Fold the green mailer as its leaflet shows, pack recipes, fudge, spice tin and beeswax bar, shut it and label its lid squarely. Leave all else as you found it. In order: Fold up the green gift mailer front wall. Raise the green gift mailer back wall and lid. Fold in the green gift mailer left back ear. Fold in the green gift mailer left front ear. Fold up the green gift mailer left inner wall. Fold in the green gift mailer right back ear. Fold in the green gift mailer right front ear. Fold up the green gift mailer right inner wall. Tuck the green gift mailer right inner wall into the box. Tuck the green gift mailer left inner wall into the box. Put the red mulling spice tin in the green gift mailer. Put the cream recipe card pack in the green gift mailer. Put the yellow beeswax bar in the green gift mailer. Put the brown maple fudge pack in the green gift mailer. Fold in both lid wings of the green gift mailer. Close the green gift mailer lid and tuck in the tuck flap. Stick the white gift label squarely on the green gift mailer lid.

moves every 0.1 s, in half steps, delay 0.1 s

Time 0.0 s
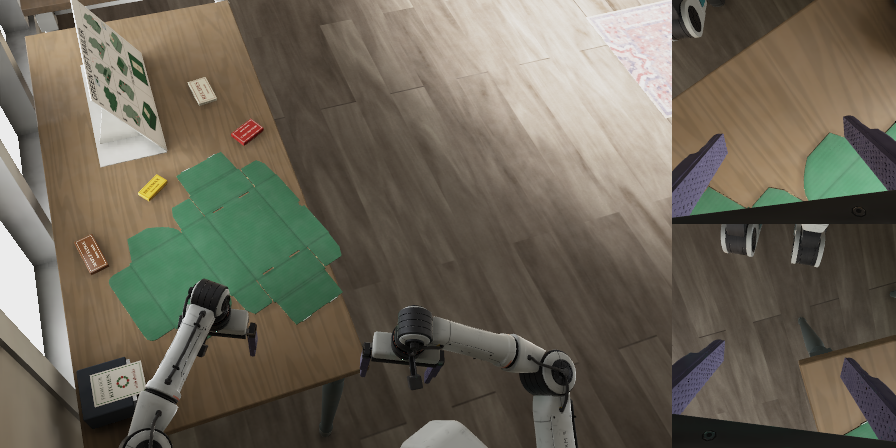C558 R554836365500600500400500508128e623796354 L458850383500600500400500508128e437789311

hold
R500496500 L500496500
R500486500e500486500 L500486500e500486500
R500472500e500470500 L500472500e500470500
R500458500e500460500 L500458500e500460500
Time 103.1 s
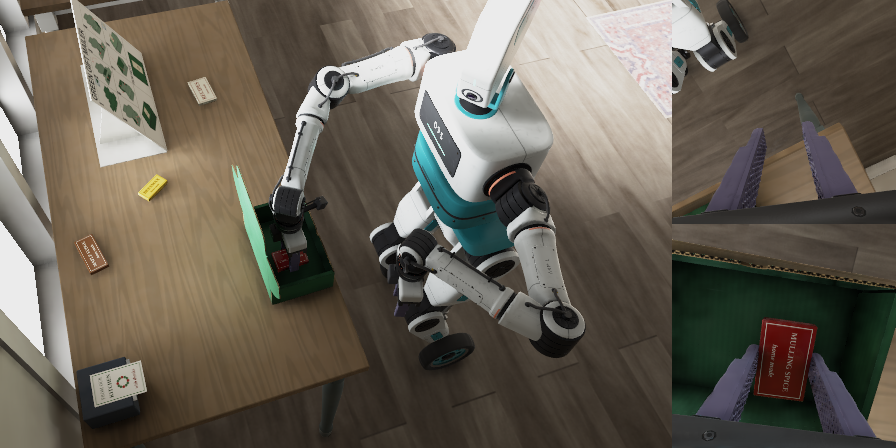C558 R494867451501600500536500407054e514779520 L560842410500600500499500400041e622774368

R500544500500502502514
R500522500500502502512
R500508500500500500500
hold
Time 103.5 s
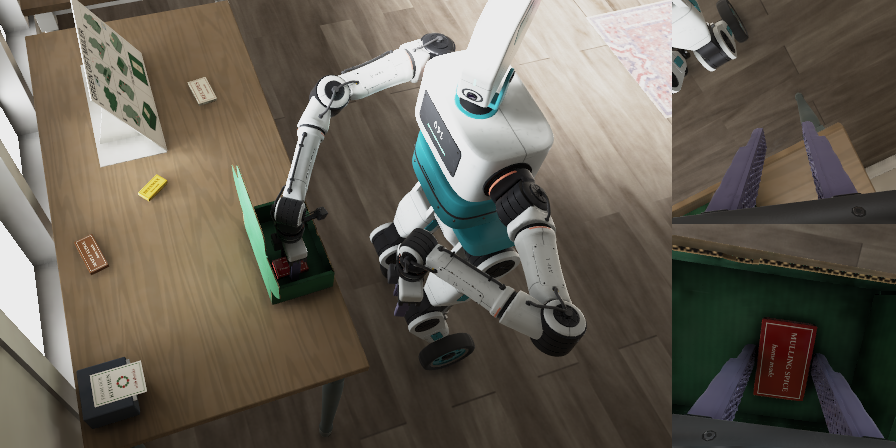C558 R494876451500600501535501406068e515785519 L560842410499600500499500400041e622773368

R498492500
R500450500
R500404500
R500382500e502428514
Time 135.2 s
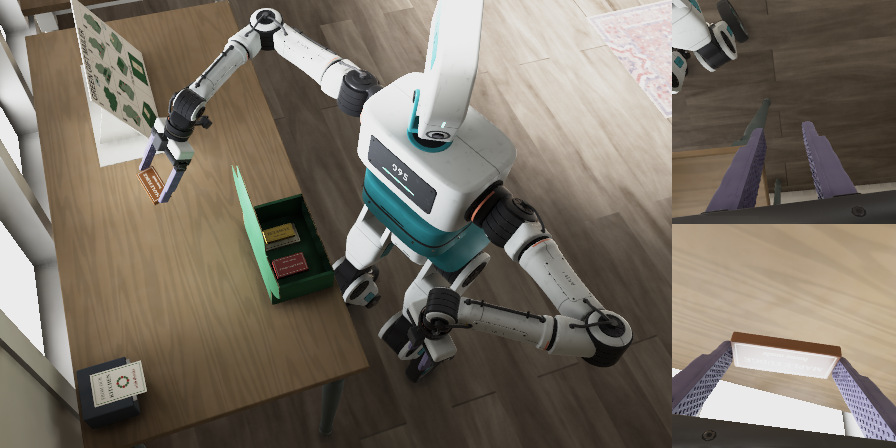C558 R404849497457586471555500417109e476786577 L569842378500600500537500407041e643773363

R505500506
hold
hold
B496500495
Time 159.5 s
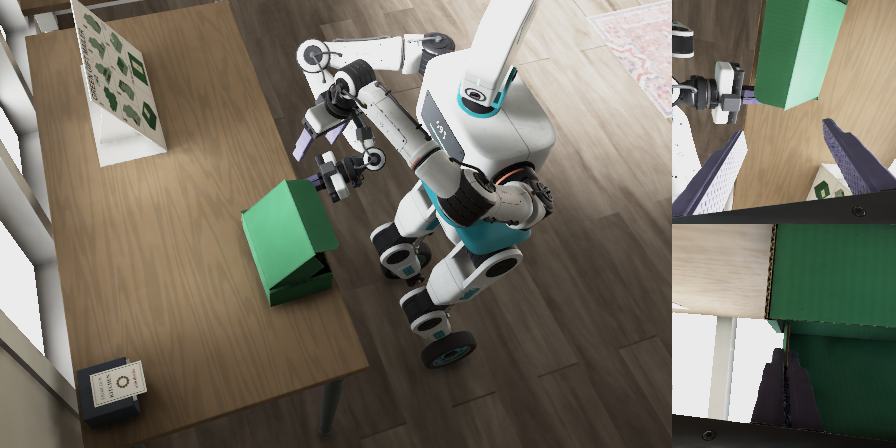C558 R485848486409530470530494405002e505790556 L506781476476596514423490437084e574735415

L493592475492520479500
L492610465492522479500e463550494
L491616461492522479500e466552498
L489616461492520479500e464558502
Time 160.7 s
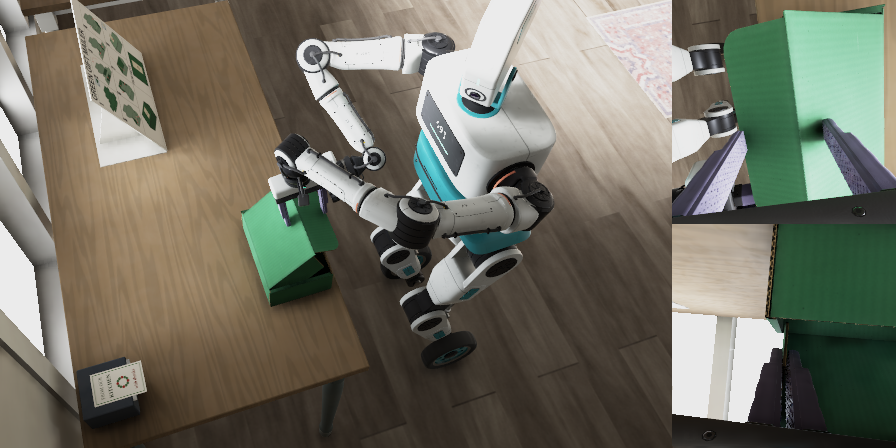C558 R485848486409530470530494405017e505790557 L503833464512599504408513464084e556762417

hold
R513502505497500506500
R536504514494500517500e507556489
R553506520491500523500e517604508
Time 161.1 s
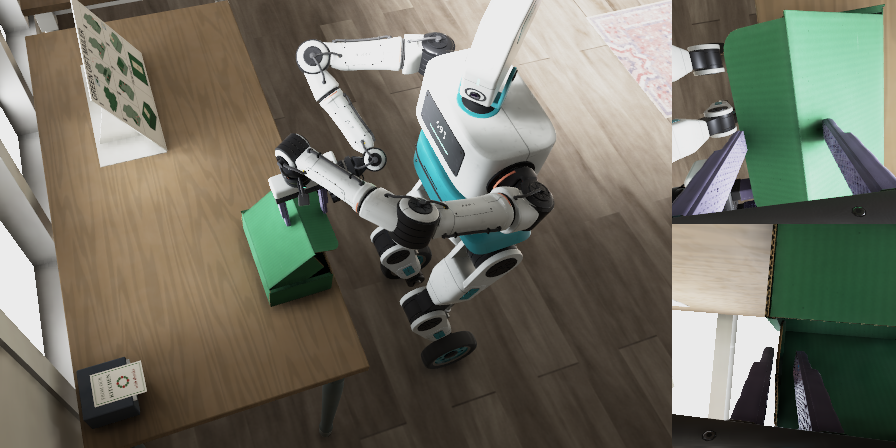C558 R486848486409527470530494405022e505791556 L503833464512599504407512464084e556762417

R565504523490500519500e536646552
R574498530e560658582
R554494534e557612576
R518494532500500504500e533546559
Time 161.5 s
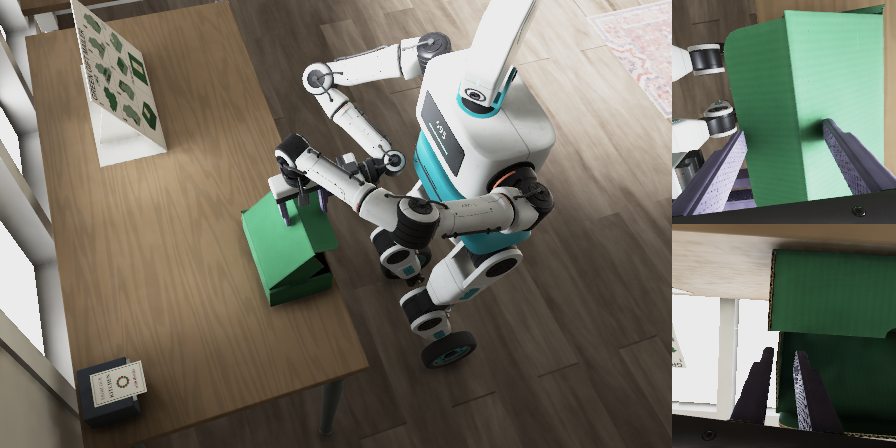C558 R499849491406516468531492405022e512819565 L503833464512599504408512464084e556762417

R481494544e519502578
R454494572e528482624
R457494567e531478611
R480496533e518488554
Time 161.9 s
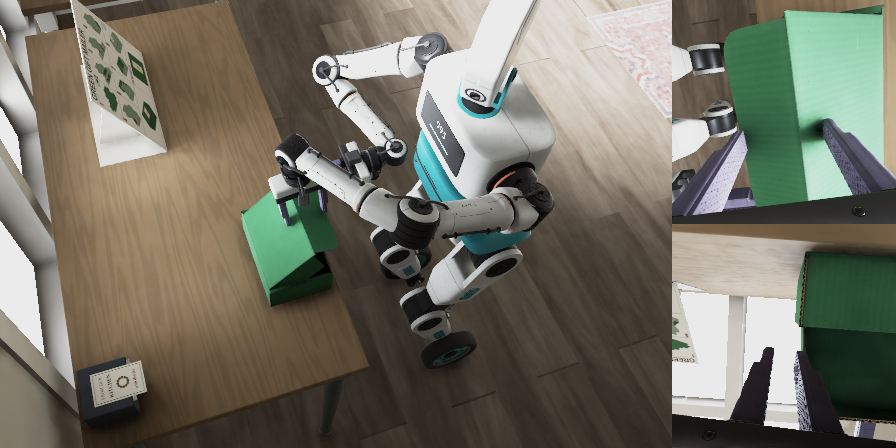C558 R497847502406514469530493405022e519823584 L503833464512599504408512464084e556762417

hold
hold
R494498499500500498512 L500504498500500500487
R453484495502496486500 L493512493503500494500
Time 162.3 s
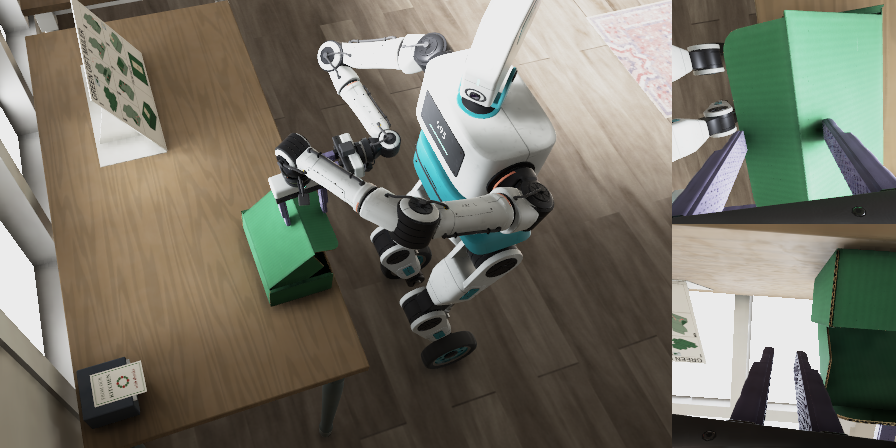C558 R494847506406514469531493405022e521821591 L503833464511599504407512464084e556762417

R411470492505492473524 L486520487505500489500
R392462492504488467500e495392561 L487516491
R394460492504488465522e500396552
R394458492504488465500e504410538 L500502500500500500500
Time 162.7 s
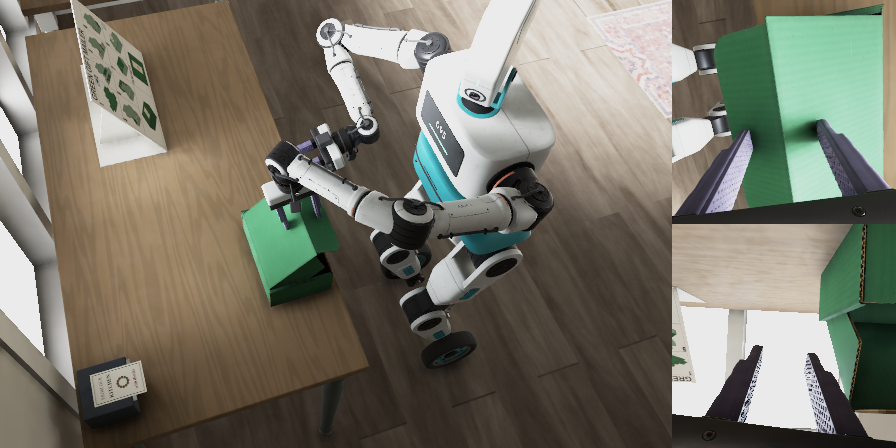C558 R479842505411529465534490407046e519807600 L501836462516598506408517465071e554766418

R396460492504488465512
R399466496504488467500
R401476499504488467500
R400494504504488467500
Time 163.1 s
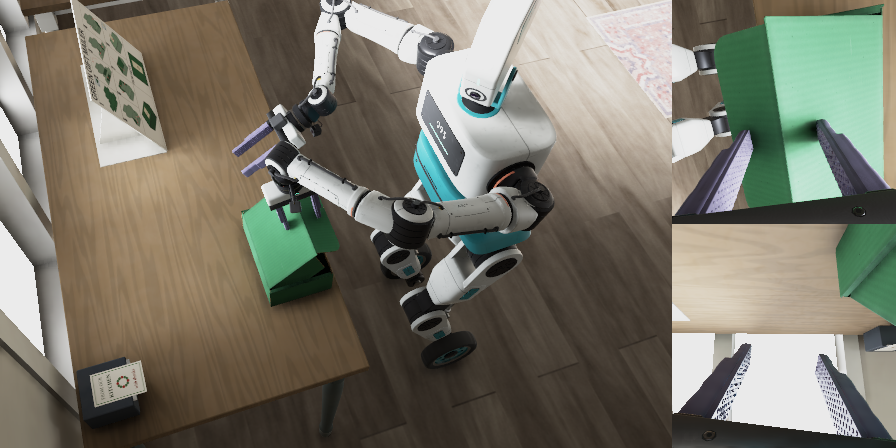C558 R456834503425551459538484409070e519791604 L501836462516598506408517465071e554766419

R400508504504488465500
R432526484504488465500
R475540457502490466500
R512552432504490467500e463500424 Le500502500
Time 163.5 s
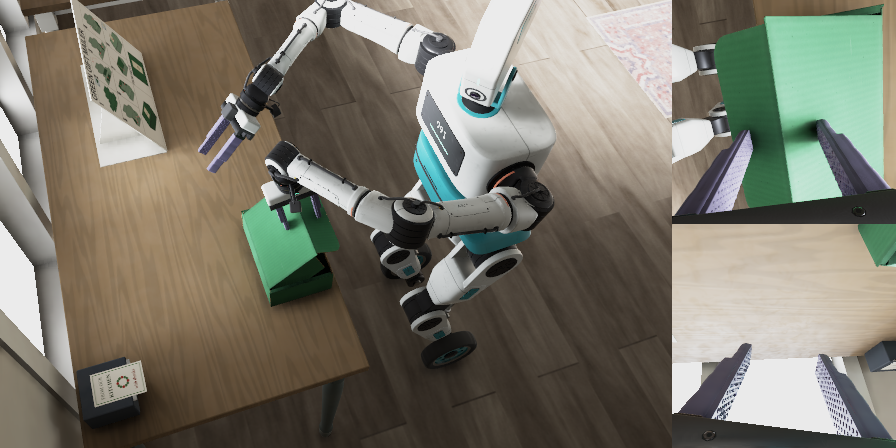C558 R437835502444569455541476412070e514785596 L501836462516598506408517465071e554765419

R535556415504490467500e466506413
R547558404504490467500e469514407
R553558401504488467500e474516400
R553558401504488467500
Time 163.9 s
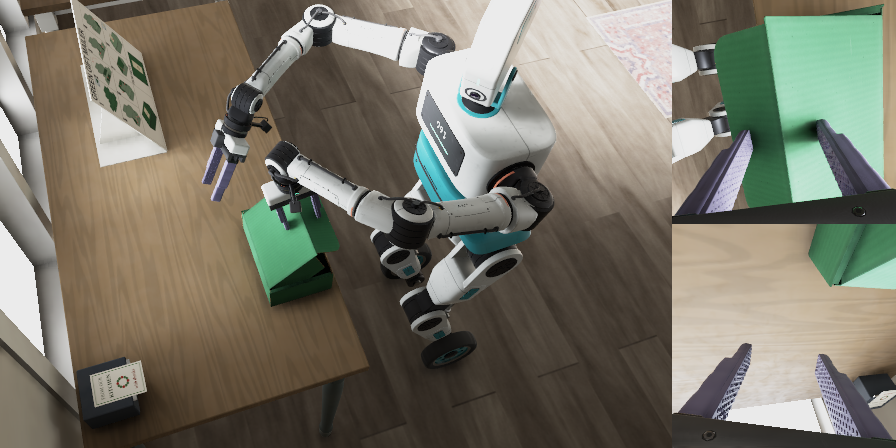C558 R442846485467582453541468415070e507786578 L501836462516598506408517465071e554766419

R553556399505490469500
R553554401505490469500
R548550408505490469500
R539538441502492480500
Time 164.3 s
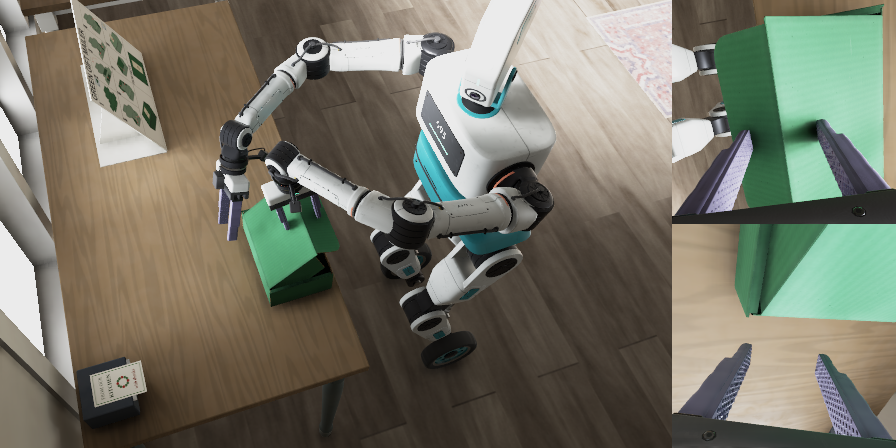C558 R454859463492589455540461417070e505792553 L501836462516598506408517465071e554766419

R530526480
R521516508500502500500
R519514512
R515510506
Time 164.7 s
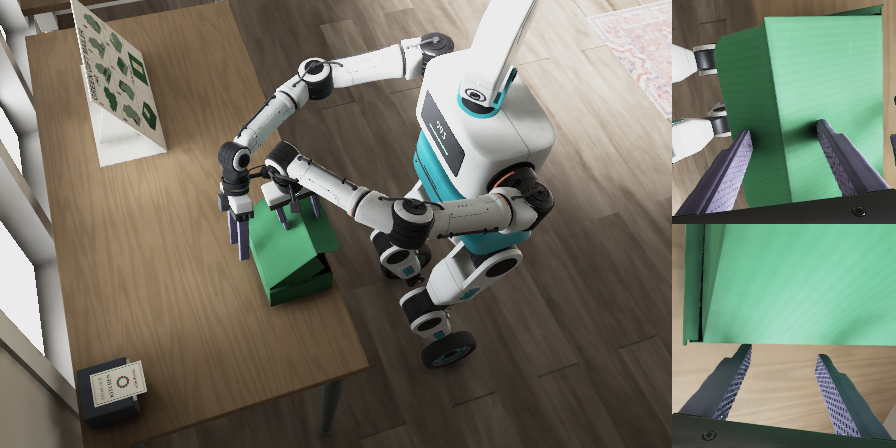C558 R462865456502590455539458418070e506796545 L501836462516598506408517465071e554766419

R506504503
hold
hold
L500512500492500519494e516474480
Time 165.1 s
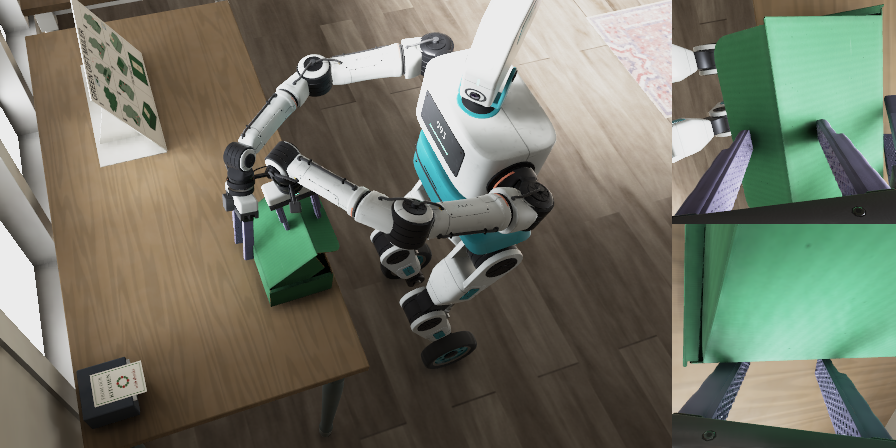C558 R464866457502589455538458418070e506797548 L501836462516598506408517465071e554766419

L500524500484500540486
L502524500481500548500
L500522498481500546484
L494518497481500546500
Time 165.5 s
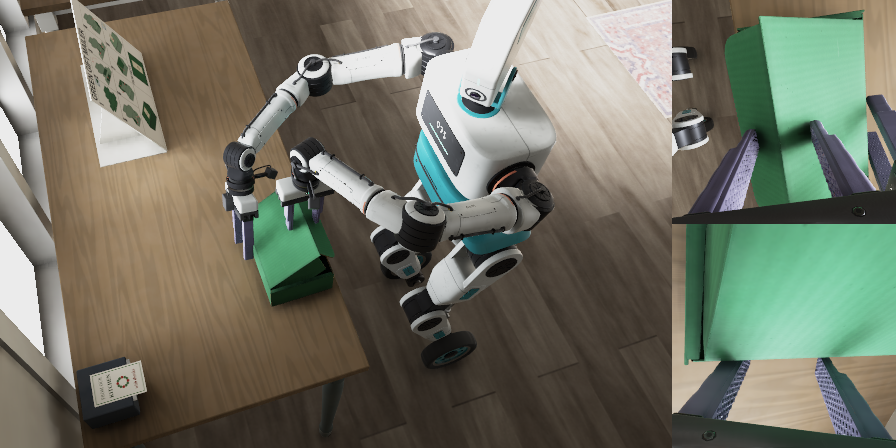C558 R464866457502589455538458418070e506797547 L501839462492600497407492464058e559759413

L492516497485500544497
L494510499491500527500e507476509
L496508498495500511500
L502520500493500513500
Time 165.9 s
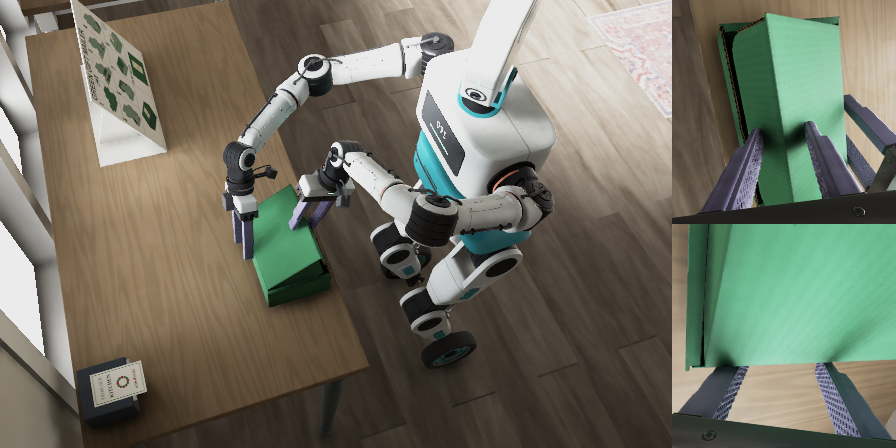C558 R463866457502589455539458418071e506797547 L501842462464592486414461467045e562752412

L508536503490500521505
L513544505491500523500
L513542505494500519512
L513530505
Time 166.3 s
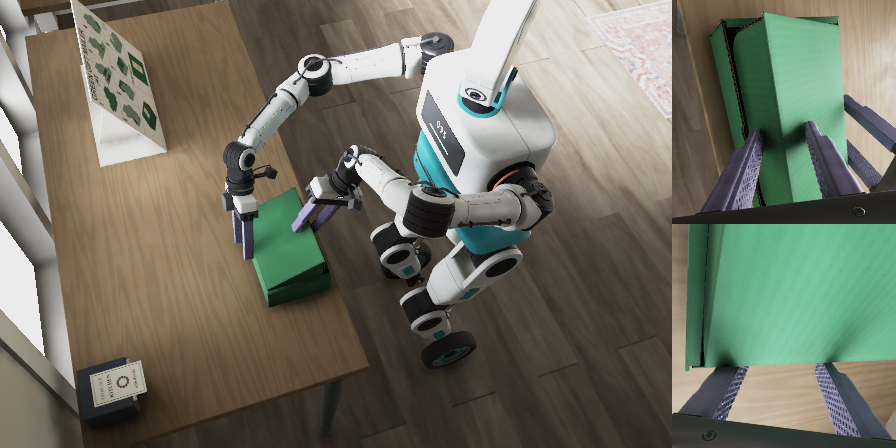C558 R463866457502589455539458418070e506797547 L502848463451585481420448470046e561752416

L511516505500498498508
L513510505501498494500
L511506505501500494503
L508506503
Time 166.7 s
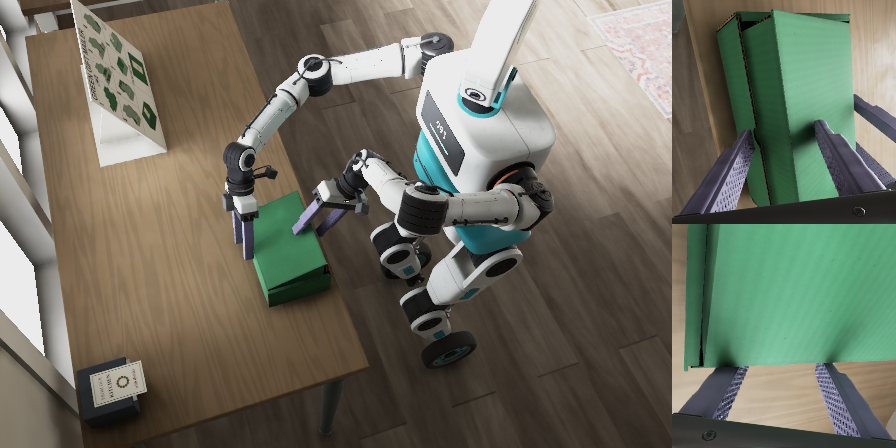C558 R464866457502590455539458418070e506797547 L504852464449584480422445470067e559754418

L504506502502500496500
L506518503507500487500
L508530503510500479500e499516488
L508538503509500477500e495520491
